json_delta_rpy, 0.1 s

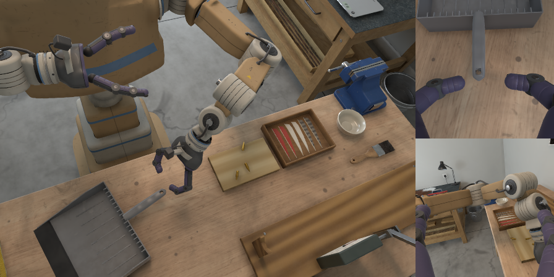R 291 75 381, 13 99 -7, 97 -14 -20, 126, tips 0 -74 146, 0 74 147. L 463 71 100, 16 -61 -77, -97 -24 -1, 43, tips 0 30 130, 0 -30 131. Camera 726 -3 868, -39 27 -88, 39 91 11

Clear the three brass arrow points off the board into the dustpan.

{"left": {"position": {"x": -3.5, "y": 22.4, "z": -1.2}, "rotation": {"roll": 1.2, "pitch": 0.2, "yaw": 1.0}}}
